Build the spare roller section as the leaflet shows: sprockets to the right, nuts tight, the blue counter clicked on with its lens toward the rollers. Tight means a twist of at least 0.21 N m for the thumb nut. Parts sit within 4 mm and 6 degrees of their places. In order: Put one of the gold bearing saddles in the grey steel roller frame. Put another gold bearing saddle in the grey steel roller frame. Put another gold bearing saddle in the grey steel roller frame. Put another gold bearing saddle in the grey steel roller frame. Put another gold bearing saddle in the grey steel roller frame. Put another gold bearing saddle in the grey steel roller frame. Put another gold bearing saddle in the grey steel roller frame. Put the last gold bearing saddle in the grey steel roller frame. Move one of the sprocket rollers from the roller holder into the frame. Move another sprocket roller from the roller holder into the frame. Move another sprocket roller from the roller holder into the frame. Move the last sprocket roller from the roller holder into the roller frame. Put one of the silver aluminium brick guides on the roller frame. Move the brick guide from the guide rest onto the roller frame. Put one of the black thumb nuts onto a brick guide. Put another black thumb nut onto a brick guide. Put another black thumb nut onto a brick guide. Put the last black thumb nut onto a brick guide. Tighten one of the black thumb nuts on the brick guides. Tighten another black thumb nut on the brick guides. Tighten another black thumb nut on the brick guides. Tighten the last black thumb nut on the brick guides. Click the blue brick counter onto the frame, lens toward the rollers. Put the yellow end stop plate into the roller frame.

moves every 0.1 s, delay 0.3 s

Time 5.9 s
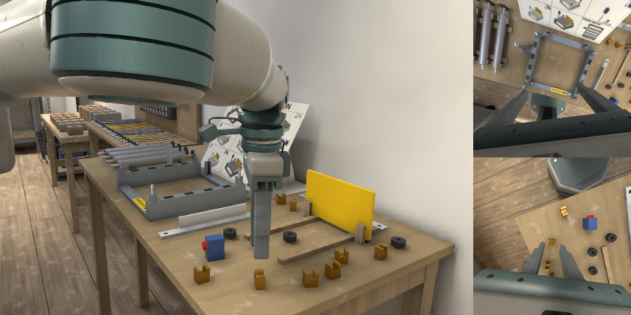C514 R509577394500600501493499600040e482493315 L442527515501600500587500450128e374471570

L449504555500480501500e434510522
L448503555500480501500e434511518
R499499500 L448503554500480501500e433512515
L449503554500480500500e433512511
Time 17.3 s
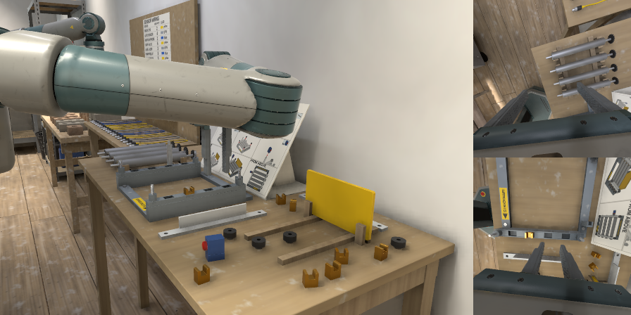C514 R492568484499600500590501543040e511513402 L375533590500600500591500541128e293486580

R566508516500506499500
R564510515500506499500
R558513514501506498500
R543517510501505498500
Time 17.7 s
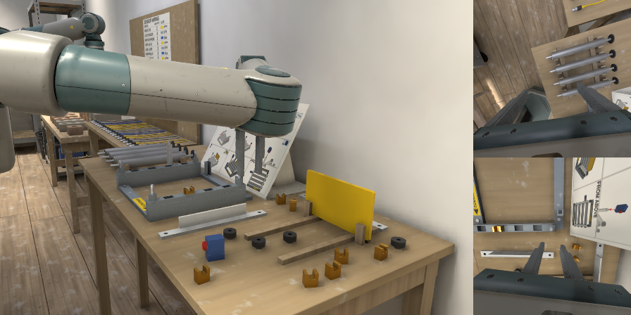C514 R513570489499600499593501537040e511513405 L375533590500600500591500541128e292486580

R526520505501504498500
R511519502
R504515500
R501510499
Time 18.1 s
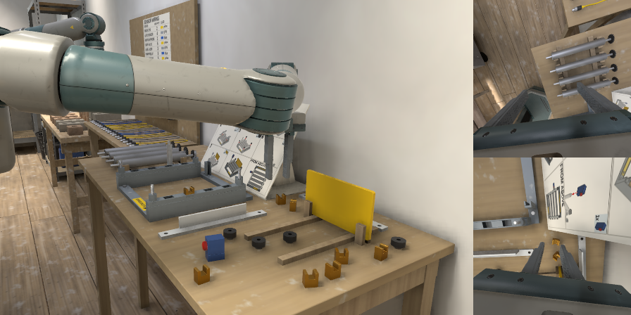C514 R529575493499600500595501531040e510514410 L375533590500600500591500541128e292486580

R500506499
hold
hold
hold
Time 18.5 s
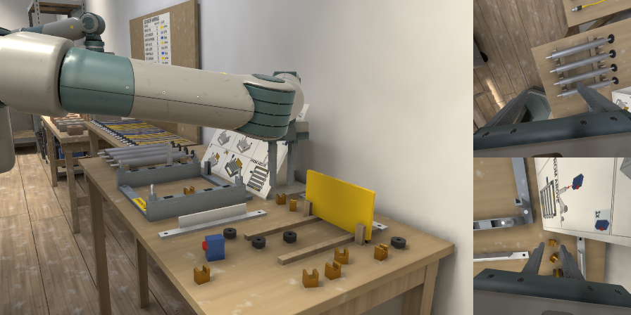C514 R530579494500600500595500530040e509516410 L375533590500600500591500541128e292486580

R499508500500501500500
R499516500
R499520500
R499518499
R499513499
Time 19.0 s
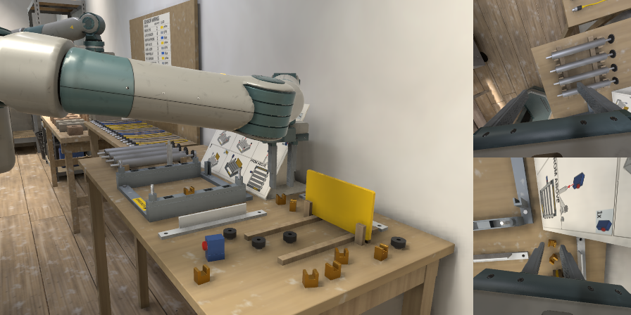C514 R530581494500600500595500530040e509517411 L375533590500600500591500541128e292486580

R499509499
R500506499
R500504499
hold
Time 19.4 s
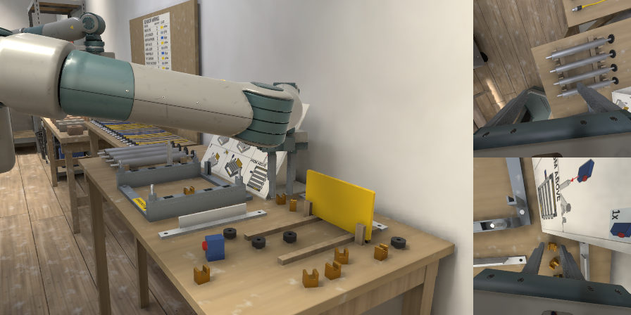C514 R530587494500600500596500529040e509520411 L375533590500600500591500541128e292486580

hold
R499499499500500500471
hold
hold
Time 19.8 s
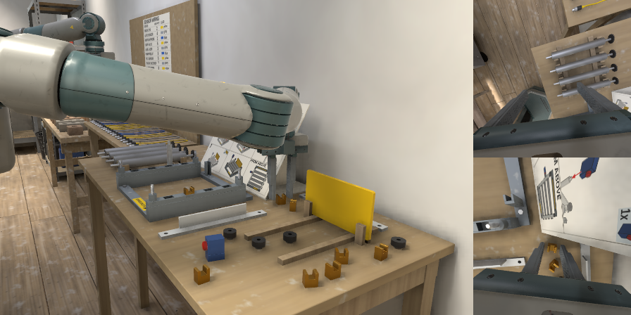C514 R530588494500600500596500529040e509520411 L375533590500600500591500541128e292486580

hold
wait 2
R500485499
R500469499500499500500
R499449499500498500500
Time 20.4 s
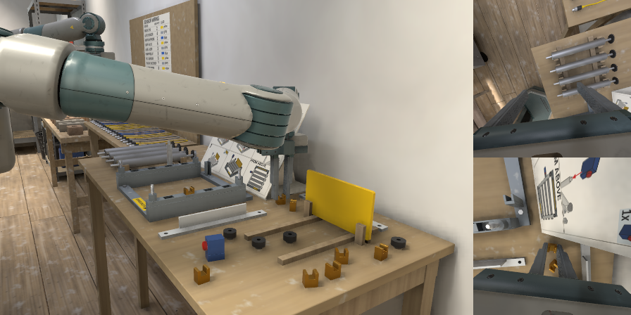C514 R530588494500600500596500529023e509520411 L375533590500600500591500541128e292486580

R495439499500496500500
R479445502500496500500
R460458508500495501500
R446477518500495501500
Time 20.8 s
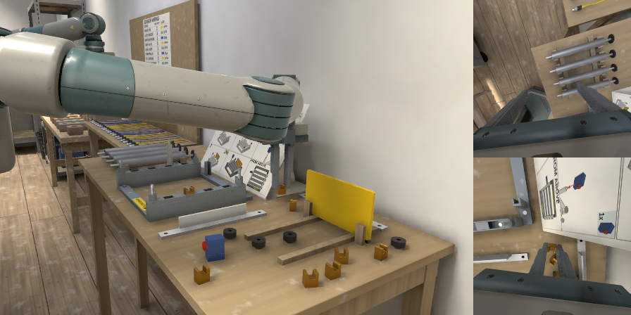C514 R530576494500600500595500531023e510514411 L375533590500600500591500541128e292486580

R440489529500495501500
R441496539500495500500
R443499545500495500500
R444499548500495500500
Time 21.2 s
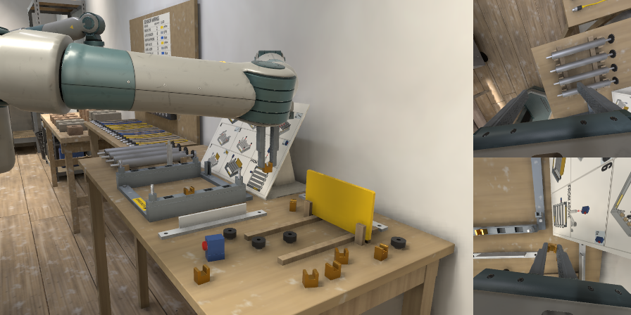C514 R515565499500600500593500536023e509510415 L375533590500600500591500541128e292486580

R445499548500496500500
R445499548501496500500
R445500548501496500500
R445500548501495500500
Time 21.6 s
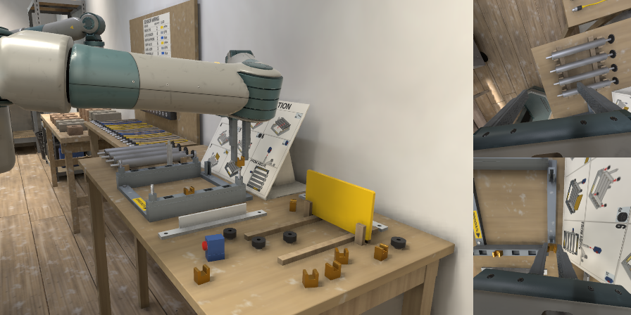C514 R497565515500600499591500541023e504510431 L375533590500600500591500541128e292486580

R445500549501495500500
R445499549501495500500
R445500548501496500500
R445501548500496500500
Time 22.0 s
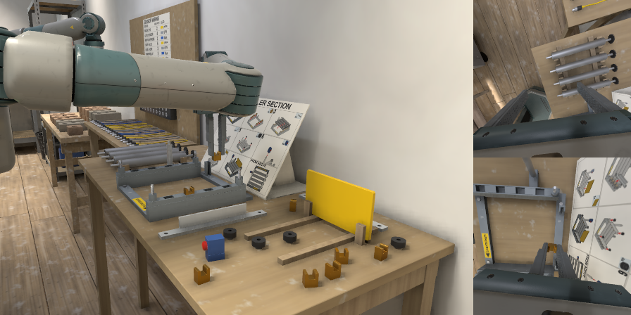C514 R479565531500600500589500546023e495510448 L375533590500600500591500541128e293486580

R448505545500496500500
R461514533501496500500
R477522519501497500500
R491520507
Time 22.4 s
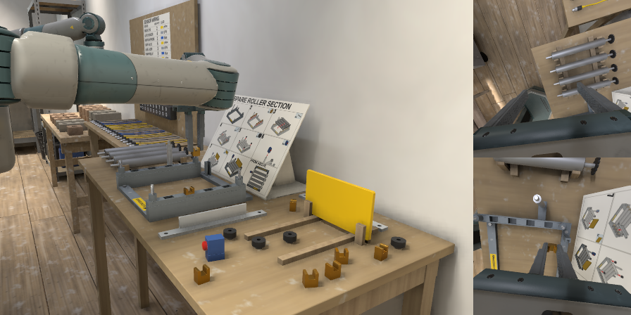C514 R462566547500600499587501550023e482509465 L375533590500600500591500541128e293486580

hold
hold
hold
hold
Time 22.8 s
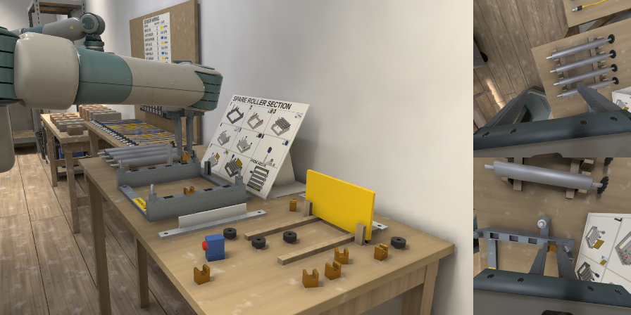C514 R456573552500600500585500552023e477512469 L375533590500600500591500541128e293486580

hold
hold
hold
hold
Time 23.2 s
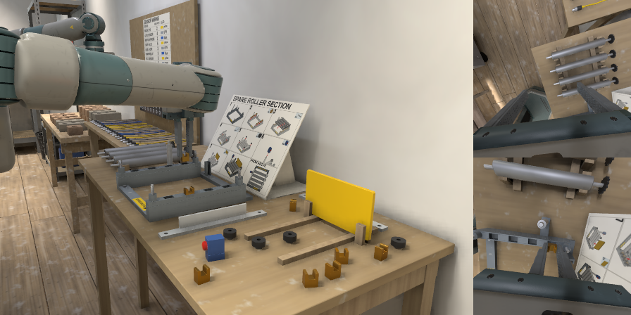C514 R456573552500600500585500552023e476512469 L375533590500600500591500541128e293486580

R499501498501499500500
R498503498
R498507498
R499509498
R500512498
R500513498
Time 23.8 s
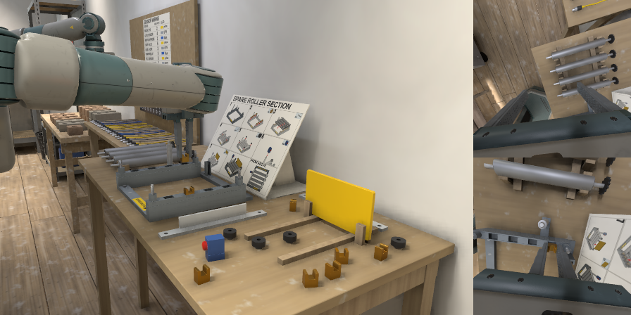C514 R456574552500600500585500553023e477512469 L375533590500600500591500541128e293486580

R500510499
hold
hold
hold
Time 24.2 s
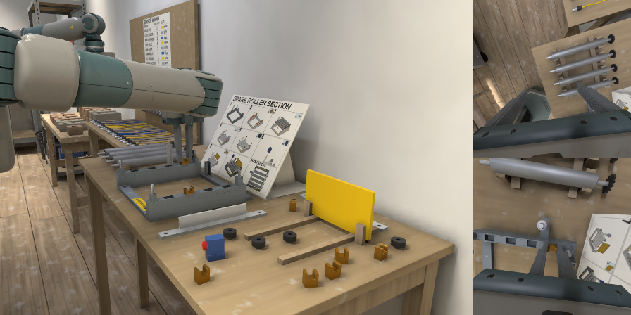C514 R455578552500600500585500553023e477515469 L375533590500600500591500541128e293486580

hold
R500501498500500500510
hold
hold
hold
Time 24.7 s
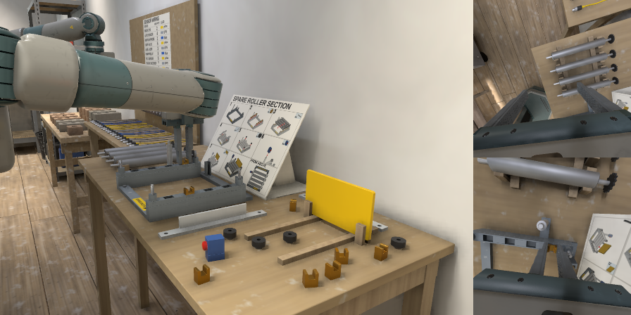C514 R455578552500600500585500553023e476515469 L375533590500600500591500541128e293486580

hold
hold
hold
R500486499500499500500
R502471497500497500500
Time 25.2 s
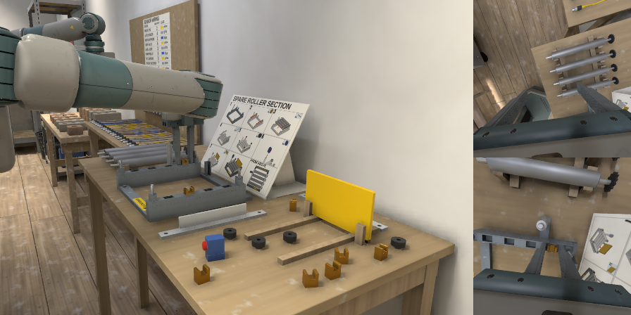C514 R455579552500600500585500553033e476515469 L375533590500600500591500541128e293486580

R509455491500493500500
R518450483500489500507
R531459471500487500500
R542473462500487500500
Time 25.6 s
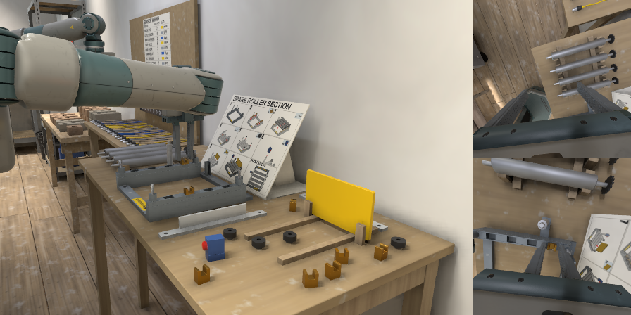C514 R456574552500600500584500554033e477513469 L375533590500600500591500541128e293486580

R550489455500488500500
R553497453500488500500
R554502452499488500500
R553504452499489500500
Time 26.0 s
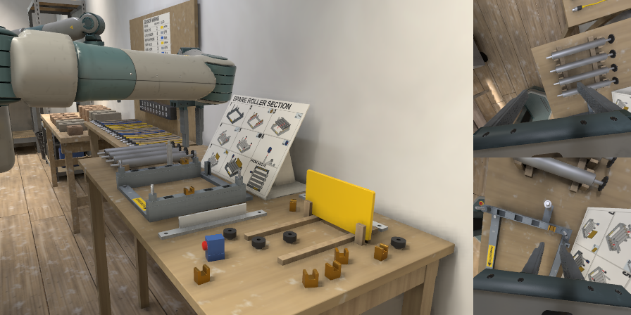C514 R468561541500600501574499567040e488506458 L375533590500600500591500541128e293486580

R553504452499489500500
R553504452500489500500
R554504452500489500500
R554504452500489500500
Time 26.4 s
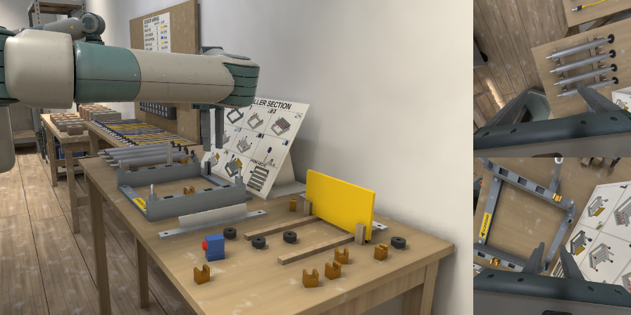C514 R485563526500600501565499576040e499506442 L375533590500600500591500541128e292486580

R554504453499489500500
R554504453499489500500
R554504452499489500500
R554504452500489500500
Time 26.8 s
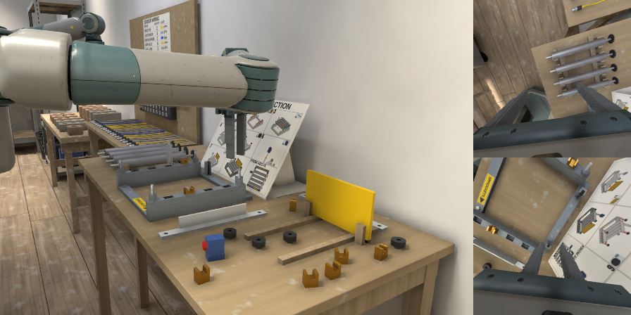C514 R503564511500600501555499584040e506507426 L375533590500600500591500541128e292486580

R554504452500489500500
R553505453500489500500
R549513456500488500500
R542522462500488500500
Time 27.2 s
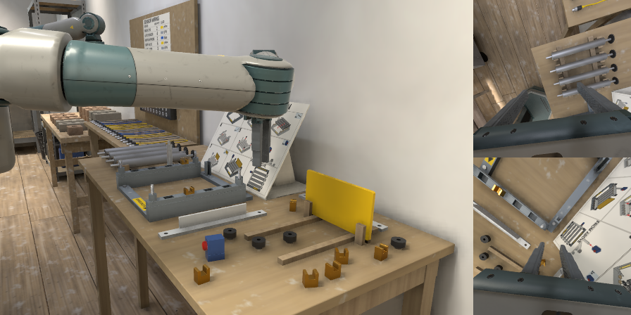C514 R520566496500600500544500590040e510507411 L375533590500600500591500541128e292486580

R529529473500489499500
R516530484500492499500
R506524493
R502517497
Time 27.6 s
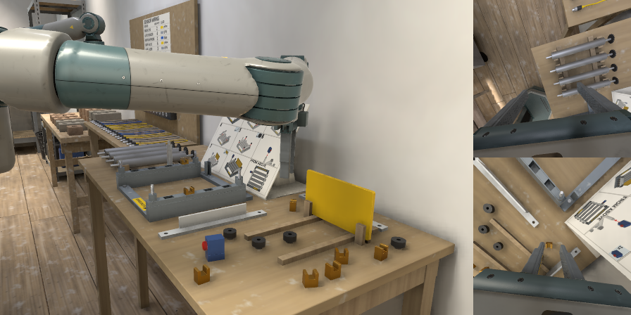C514 R535572484499600501532500595040e512509401 L375533590500600500591500541128e292486580

R500510499
R500506499
hold
hold
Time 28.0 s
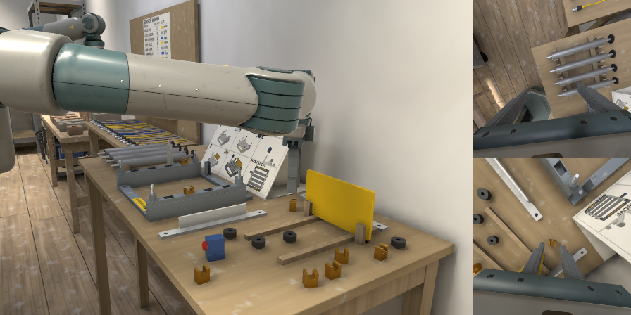C514 R537579482500600500528500596040e511513400 L375533590500600500591500541128e292486580

hold
hold
R499508499499499500500
R499516499499497500500
R499521500
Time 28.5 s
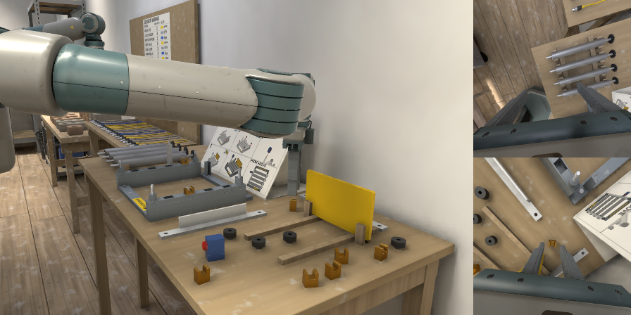C514 R537579482500600501528500596040e511513400 L375533590500600500591500541128e292486580

R500519500
R500513500
R500509499
R499505499
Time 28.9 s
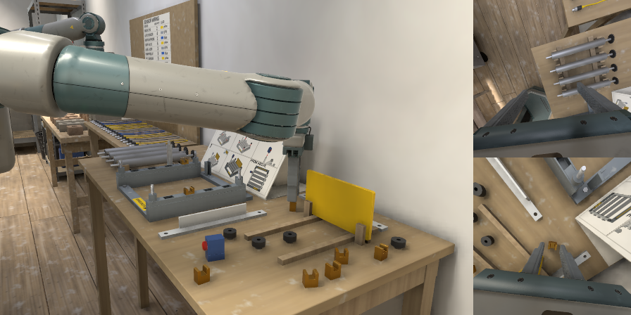C514 R537585482500600499525501597040e511515401 L375533590500600500591500541128e292486580

R499504499
hold
hold
hold
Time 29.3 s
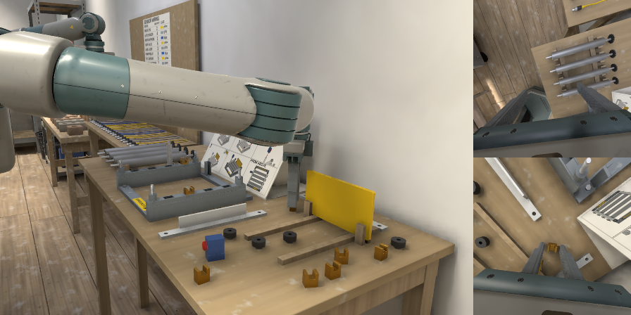C514 R537588482500600499525501597040e511517401 L375533590500600500591500541128e292486580

R500499499500500500471
hold
hold
hold
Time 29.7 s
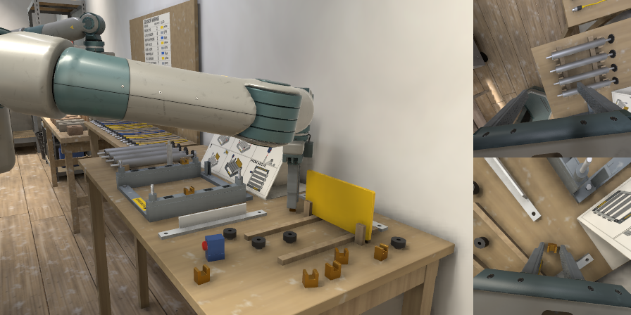C514 R537588482500600499525501597023e511517401 L375533590500600500591500541128e292486580

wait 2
R499486499500501500500
R499471499500503500500
R497453501501506500500
R492442503500510500500
R482439510500512500500
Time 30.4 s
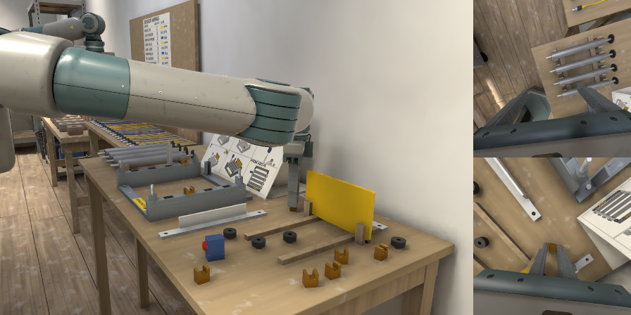C514 R537587482500600499526501597023e511515401 L375533590500600500591500541128e292486580

R471444518500514500500
R459458526500514500500
R450472533500514500500
R445486536500512500500
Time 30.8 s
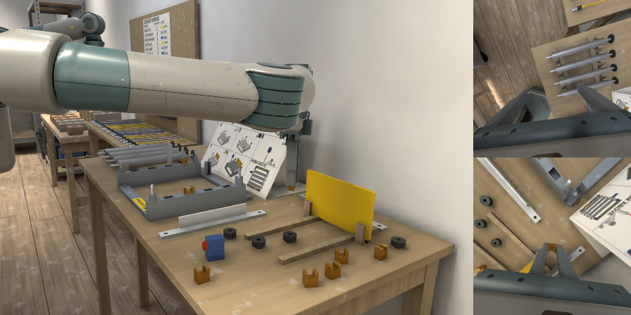C514 R534569484500600500536500593023e512507402 L375533590500600500591500541128e292486580

R442496537500511501500
R441501537500511501500
R441503537500511501500
R441504538500511500500
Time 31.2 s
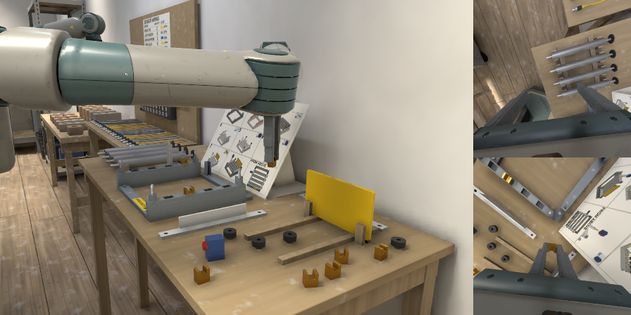C514 R518560495501600500550500587023e510505412 L375533590500600500591500541128e292486580

R441504538501510500500
R441504538501510500500
R441503537501510500500
R441503537500511500500
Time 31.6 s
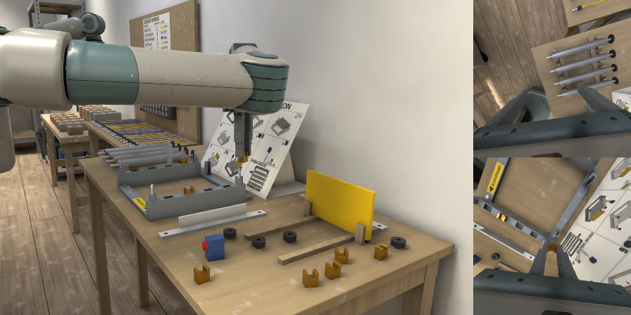C514 R501561506500600499559501581023e508506422 L375533590500600500591500541128e292486580

R441503537500511500500
R442503538501511501500
R442503538501510500500
R442503538501510500500
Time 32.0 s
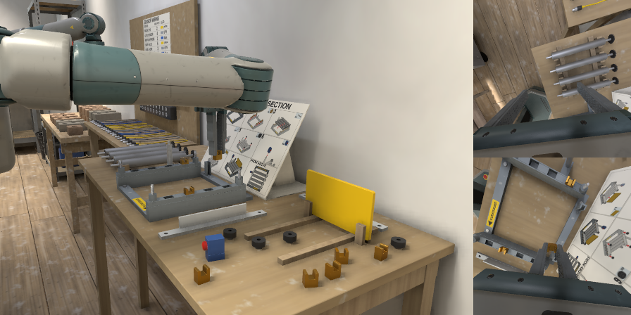C514 R480563520500600499569500572023e499508441 L375533590500600500591500541128e293486580

R441504537501510500500
R443506537501511500500
R446510534501511500500
R460517524501509500500
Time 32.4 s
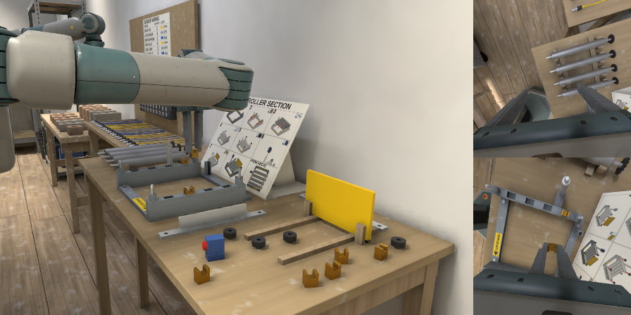C514 R461564533500600499577501564023e489509456 L375533590500600500591500541128e293486580

R476523514501506500500
R491519505
hold
hold
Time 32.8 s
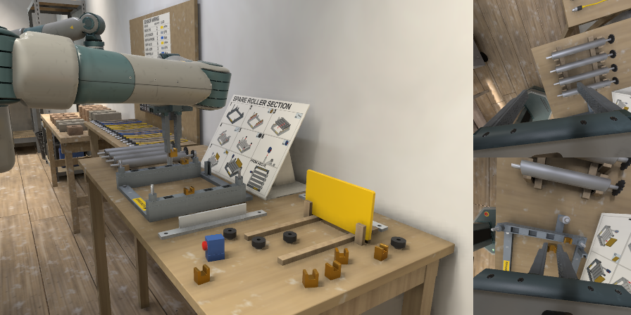C514 R445569544500600499584500554023e479511467 L375533590500600500591500541128e293486580

hold
R499499498
hold
hold
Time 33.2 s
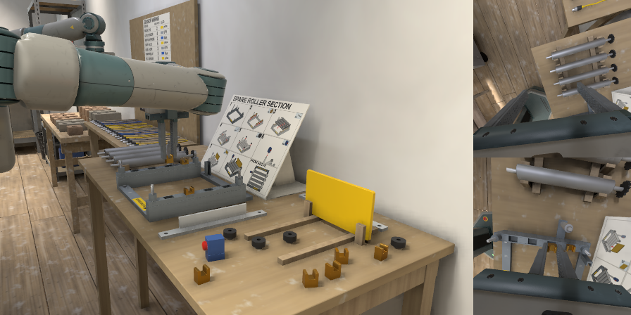C514 R444573545500600500585500553023e479513467 L375533590500600500591500541128e293486580

hold
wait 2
R500501499500501500500
R500504498
R499507498
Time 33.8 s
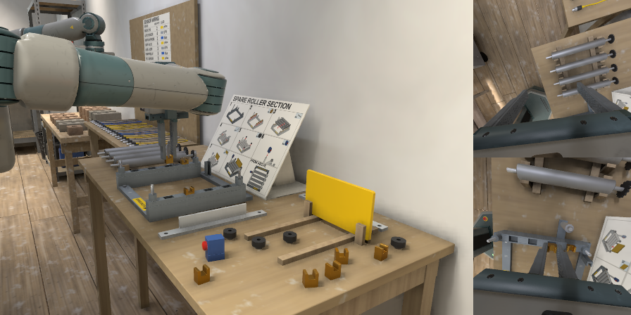C514 R444573545500600500585500553023e479513467 L375533590500600500591500541128e293486580

R499509498
R499512499
R500513499
R500510498
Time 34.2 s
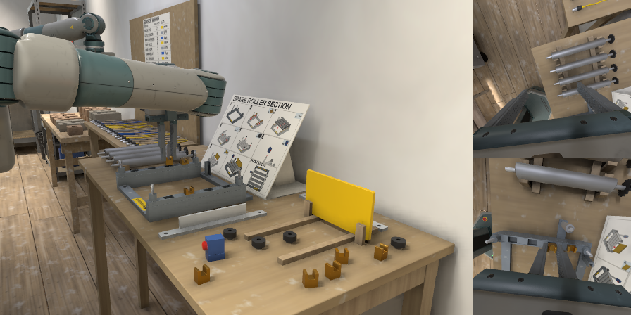C514 R444575545500600500585500552023e479514467 L375533590500600500591500541128e293486580

hold
hold
R500501498500500500510
hold
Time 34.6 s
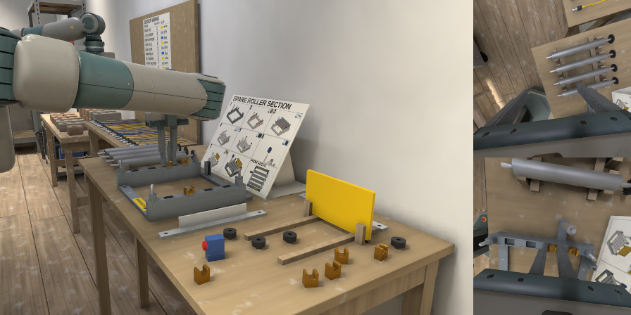C514 R444578545500600500585500552023e478516467 L375533590500600500591500541128e293486580

hold
hold
hold
hold
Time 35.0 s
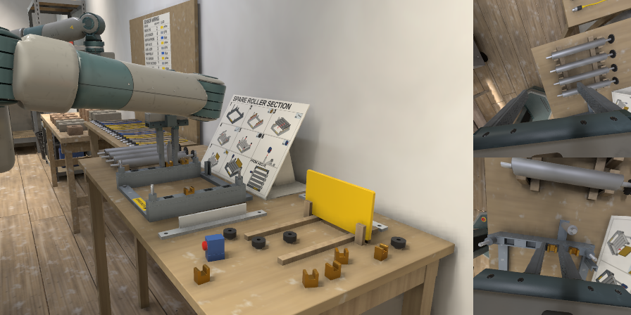C514 R444579545500600500585500552033e478516467 L375533590500600500591500541128e293486580

hold
R501485498500501500500
R504474494500502500506
R516470480500504500500e516491486
R529478463500506500500e529496471
R540488450500508500500
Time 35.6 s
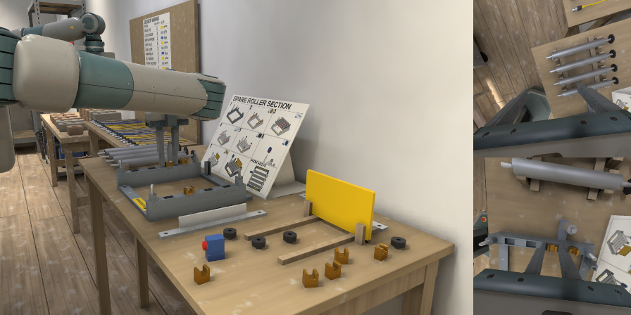C514 R444576544500600500586500551039e479515467 L375533590500600500591500541128e293486580

R545495444500508500500
R546499442500508500500
R546500442499508500500
R545500442499508500500
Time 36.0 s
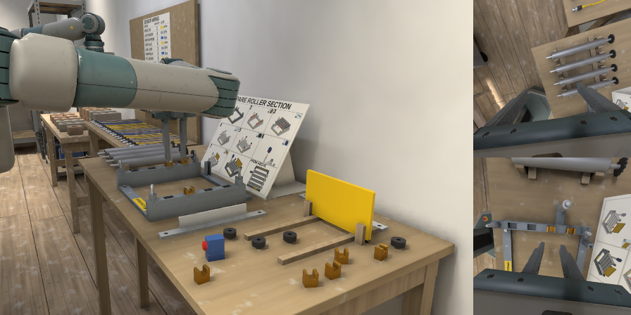C514 R455570532500600500589500545039e490514454 L375533590500600500591500541128e293486580

R546500442499508501500
R546500442499508500500
R547500442499508500500
R546500442499508500500
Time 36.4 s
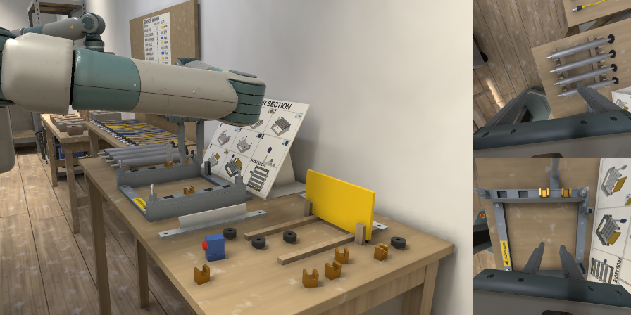C514 R469570513500600500593500537039e502515435 L375533590500600500591500541128e293486580

R546501442500508500500
R546501442500508500500
R546500442500508500500
R546500442499508500500
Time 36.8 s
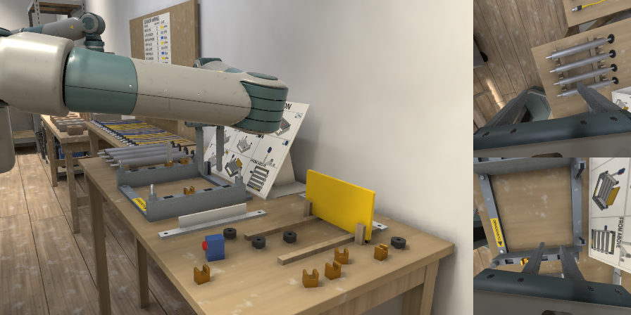C514 R485571495500600500596500528039e509515414 L375533590500600500591500541128e292486580

R546500443499508500500
R546500443499508500500
R546500443500508500500
R546500442500508500500
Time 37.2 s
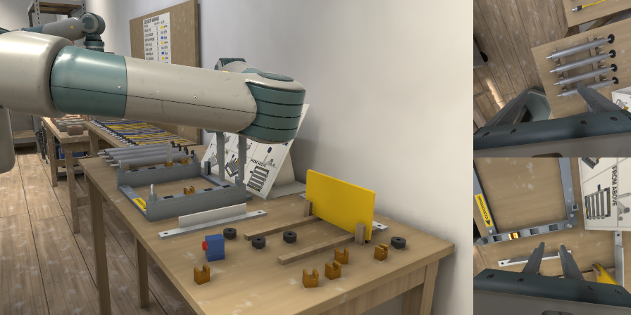C514 R500571476500600500598500519039e512514392 L375533590500600500591500541128e292486580

R546500442500508500500
R546500442500508500500
R546500443500508500500
R545500443499508499500
